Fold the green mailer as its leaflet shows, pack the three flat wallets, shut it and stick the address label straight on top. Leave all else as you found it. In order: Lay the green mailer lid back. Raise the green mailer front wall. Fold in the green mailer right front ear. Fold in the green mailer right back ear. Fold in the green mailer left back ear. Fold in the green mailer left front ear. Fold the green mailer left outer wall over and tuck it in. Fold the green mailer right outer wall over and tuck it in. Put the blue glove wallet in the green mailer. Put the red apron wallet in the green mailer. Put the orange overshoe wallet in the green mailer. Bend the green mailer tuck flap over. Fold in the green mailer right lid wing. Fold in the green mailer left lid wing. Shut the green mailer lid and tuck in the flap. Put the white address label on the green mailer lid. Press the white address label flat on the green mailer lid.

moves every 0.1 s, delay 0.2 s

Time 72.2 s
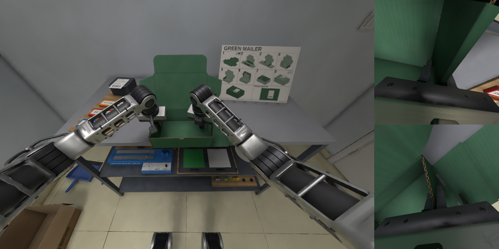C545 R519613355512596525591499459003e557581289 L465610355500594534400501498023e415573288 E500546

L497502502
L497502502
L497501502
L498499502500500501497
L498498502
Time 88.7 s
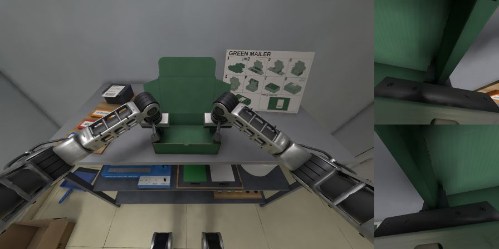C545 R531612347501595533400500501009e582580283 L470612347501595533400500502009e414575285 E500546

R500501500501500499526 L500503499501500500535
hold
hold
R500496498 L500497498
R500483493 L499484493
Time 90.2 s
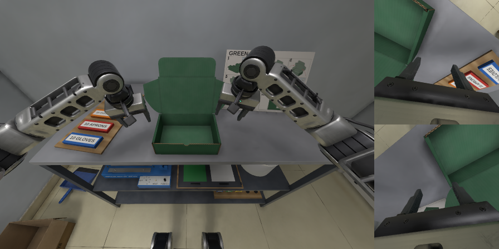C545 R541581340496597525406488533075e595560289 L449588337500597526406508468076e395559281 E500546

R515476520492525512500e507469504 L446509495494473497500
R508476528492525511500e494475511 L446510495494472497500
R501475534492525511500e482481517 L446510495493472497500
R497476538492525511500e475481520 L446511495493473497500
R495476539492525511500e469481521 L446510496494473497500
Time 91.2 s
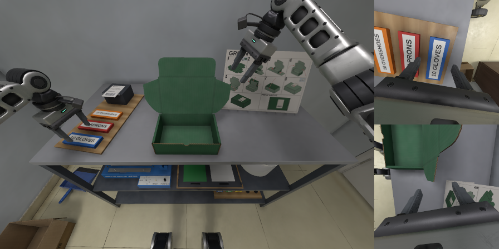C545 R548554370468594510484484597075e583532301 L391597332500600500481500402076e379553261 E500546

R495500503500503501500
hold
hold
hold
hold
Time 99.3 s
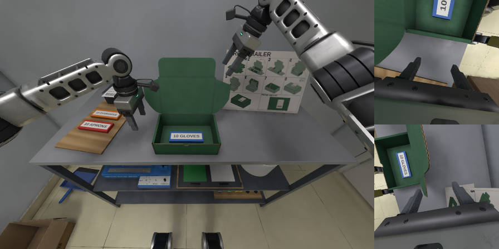C545 R539552376463592512502488599075e574528304 L451587338500600500492500400076e400545291 E500546

L446508512500502501500
L446510514
L447510515500502500500e490496489
L447510515500503500500e493495493
L447510515
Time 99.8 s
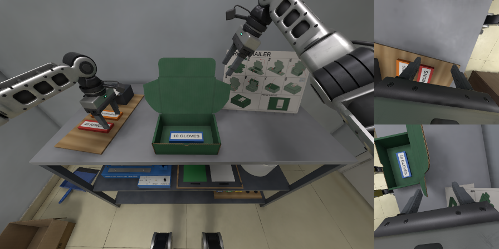C545 R539552376463592512502488599075e574528304 L421592344500600499489499401076e389544281 E500546

L447510515501502501500
L449510514501503500500
L466507509500502500500
L488503504
hold
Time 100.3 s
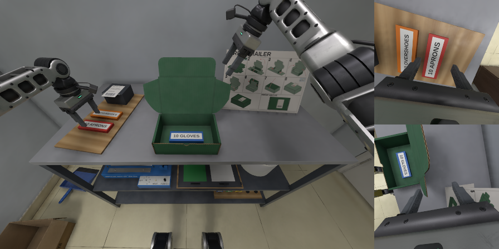C545 R539552376463592512502488599075e574528304 L392597351501600499484499401076e388543279 E500546

hold
hold
L500500500
L500504500
L500515501
L501523501
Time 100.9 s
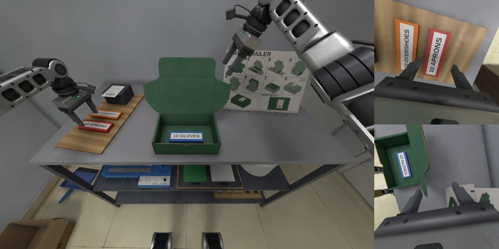C545 R539552376463592512502488599075e574528304 L391597352500600499484499401076e388543280 E500546

L501523501
L500519500
L500517500
L500514500
L500507500
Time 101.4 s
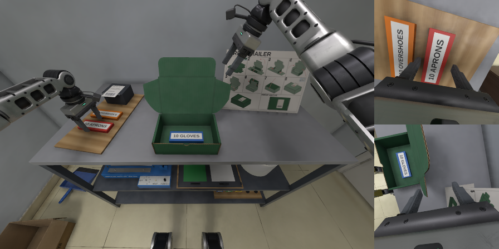C545 R539552376463592512502488599075e574528304 L392607352500600499484499401076e390547281 E500546

hold
hold
L500500500500500500476
hold
hold
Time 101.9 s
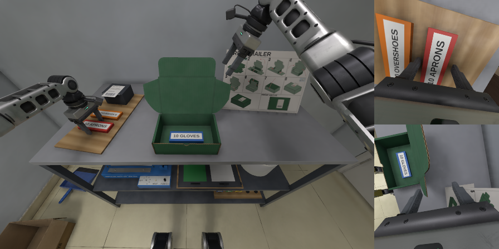C545 R539552376463592512502488599075e574528304 L392611352500600499484500401076e390549281 E500546

hold
hold
L500500500500500500496
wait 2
L502486500
L506472499
L519471494
L534478490500499500500e493491494
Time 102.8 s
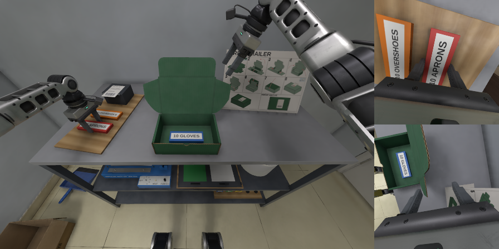C545 R539552376463592512502488599075e574528304 L392609352500600499484499401055e390548281 E500546

L545482488500498500500
L550484486500497500500
L552485485
L552485485499498499500
L552486485499498499500
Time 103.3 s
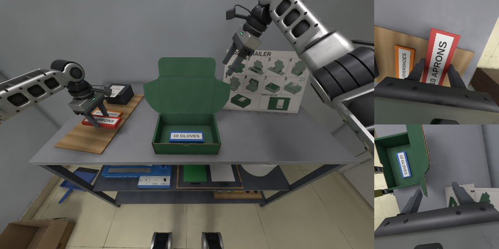C545 R539552376463592512502488599075e574528304 L411596347499600500486500401055e387544279 E500546

L553486486500498500500
L553488488500498500500
L553490491499497499500e521499520
L554494494e526498523
L555497497500498500500
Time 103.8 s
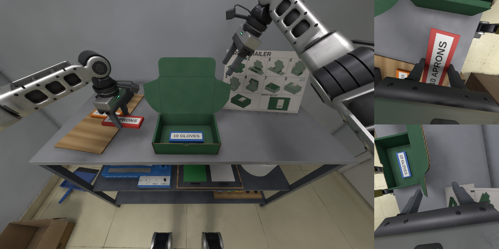C545 R539552376463592512502488599075e574528304 L440589339499600500490500400055e393545285 E500546

L556499499500498500500
L556500501500497500500
L555500501
L555500501501498500500
L555501501501498499500
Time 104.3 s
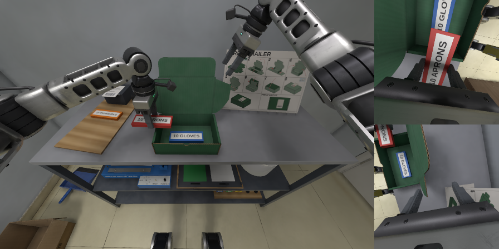C545 R539552376463592512502488599075e574528304 L470587337500600499495499400055e412545298 E500546

L552504501500498499500
L537518500
L520534500500499500500
L507541500e506516497
L502538500
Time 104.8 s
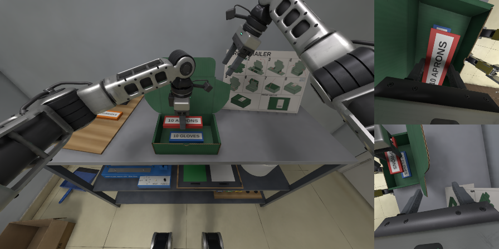C545 R539552376463592512502488599075e574528304 L498590338500600499498499400055e435547305 E500546

L500530500
L499521500
L499511500
hold
hold
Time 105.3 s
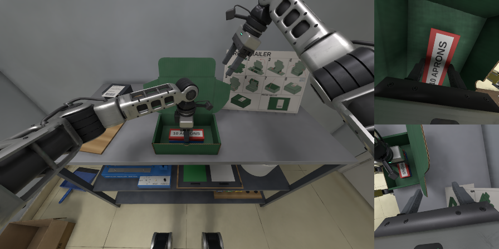C545 R539552376463592512502488599075e574528304 L500609337500600499499499400055e437555303 E500546

L500500500
hold
hold
hold
L500500500500500500521
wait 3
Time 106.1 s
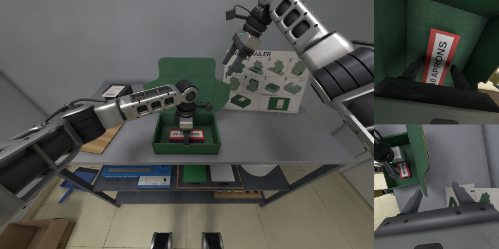C545 R539552376463592512502488599075e574528304 L500609338500600499499499400076e437555303 E500546

L500499500
L500481500
L499459500
L493452501501500501500
L486457500500501502500
L470473499500501504500
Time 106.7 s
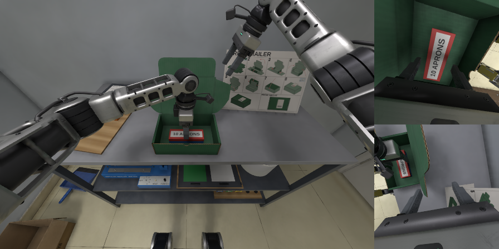C545 R539552376463592512502488599075e574528304 L499597338500600500499500400076e436551304 E500546

L452489499501502507500e465482496
L443498499501502508500e461483493
L442499500501502509500e461486489
L443499499500502509500e463484487
L443499499500502508500e465486485
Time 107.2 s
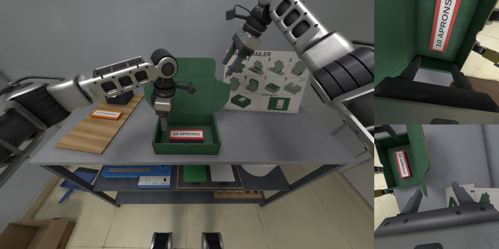C545 R539552376463592512502488599075e574528304 L477588337489599502496501400076e422542303 E500546

L444500503501502508500e470491485
L445501507501502509500
L448503513500502509500
L450504520500502509500
L451506526501502509500
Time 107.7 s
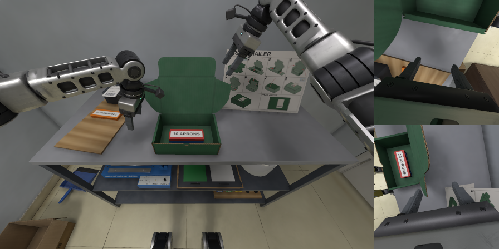C545 R539552376463592512502488599075e574528304 L446587339473596504492502400076e404536295 E500546

L453507530501502508500
L454508532501502508500
L454508533501502509500e505498503
L454508534501502509500
L455508535501502508500
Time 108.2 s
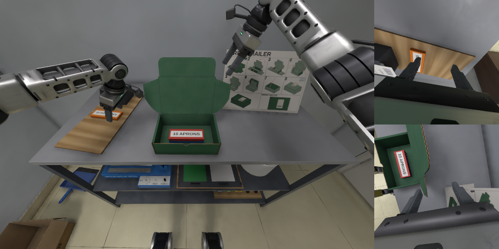C545 R539552376463592512502488599075e574528304 L419591355459591506488501401076e400536292 E500546

L455510534501502508500
L456509533501503508500
L471505522501502506500
L490502509
L500500502
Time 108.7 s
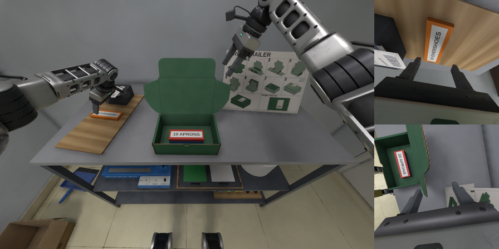C545 R539553376463592512502488599075e574529304 L395596372446584508484499401076e409538298 E500546

hold
hold
hold
L501512500
L501523500
L501525500
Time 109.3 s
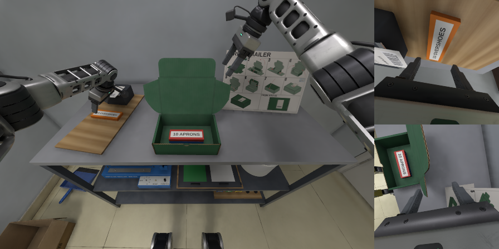C545 R539552376463592512502488599075e574529304 L394596373445583509484499401076e411539299 E500546

L501520500
L501517500
L500515500
L500510500
L500503500
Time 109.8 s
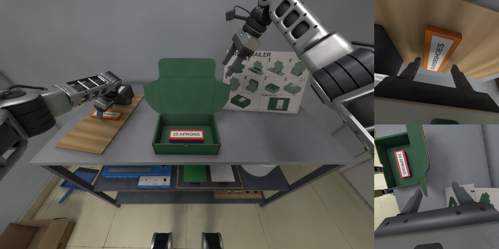C545 R539552376463592512502488599075e574529304 L394608373445583509484500401076e414545299 E500546

hold
hold
L500500500500500500476
hold
hold
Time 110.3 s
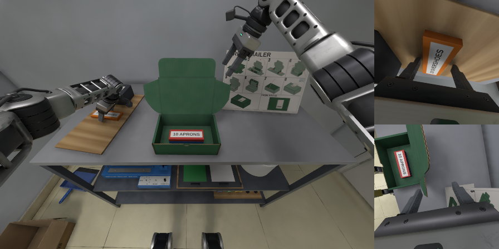C545 R539552376463592512502488599075e574529304 L394610373445583509484500401076e415546299 E500546

hold
hold
L500500500500500500496
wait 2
L501486500501499500500
L503473498502496498500
L509474493505487494500
L517483488509477489500
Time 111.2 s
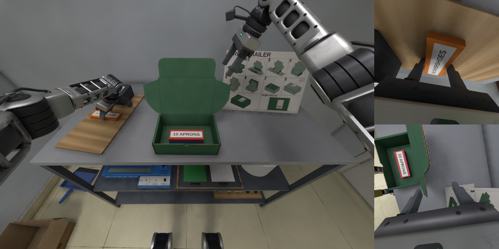C545 R539553376463592512502488599075e574528304 L394608373445583509484500401055e414545299 E500546

L522489485513470486500
L524492482514467485500
L525494481514465485500e480498488
L525494482513464484500
L525493482510464485500
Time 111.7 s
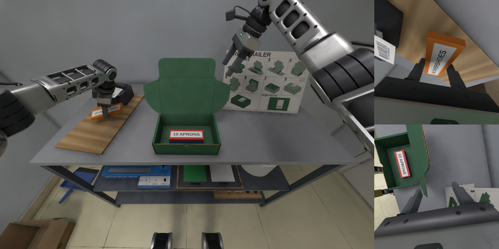C545 R539552376463592512502488599075e574529304 L404598367460592505529518406055e405541295 E500546

L525493482507463485500
L525493482504462485500
L525493482503462485500
L525493482503462485500
L525493482502462485500e487503487
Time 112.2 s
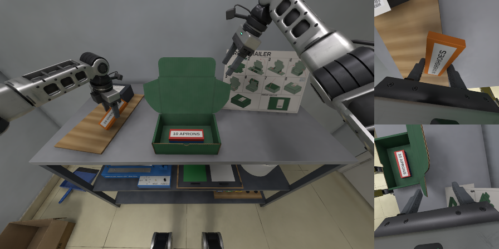C545 R539552376463592512502488599075e574528304 L417594357485599502587514452055e397542289 E500546

L525493482498462486500e490501490
L525493482495462486500
L525493483493463486500
L526493483491463486500
L528493484491464487500
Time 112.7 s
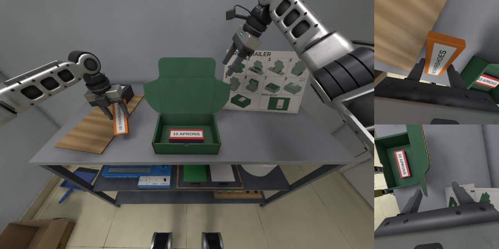C545 R539552376463592512502488599075e574528304 L431590347511599501597489522055e391544283 E500546

L531494485491466488500
L536495489490470489500
L542497493490474490500e506505505
L549499496491478492500e513506512
L554499499491482493500e520508518
